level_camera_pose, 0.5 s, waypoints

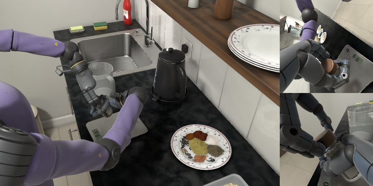R -189 713 808, -71 61 -35, -40 5 91, 0, tips 17 29 103, 26 38 103, 7 38 103. L -183 647 815, 35 93 9, -37 5 93, 50, tips 17 -7 105, 26 -73 107, 7 -73 107. Camera 810, -1 61 80, 100 1 0
R453678452429561465460505591000t500500500i500500500m500500500 L454662454535593509463505593050t500500500i500500500m500500500

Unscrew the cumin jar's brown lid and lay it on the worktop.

Rt500513497i500497500m500495497 L454661454536593509471502596038t500494500i500505500m500505500
